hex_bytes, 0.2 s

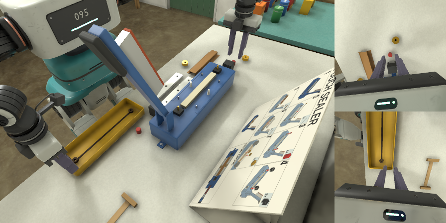R -310 524 279, 4 100 5, 73 0 -68, 26. L 255 528 776, 0 100 0, 79 0 -61, 35. Camera 1385, -5 75 66, 100 6 0

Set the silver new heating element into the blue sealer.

713A0B7B27C193F9AECCC800800800800800800BA9
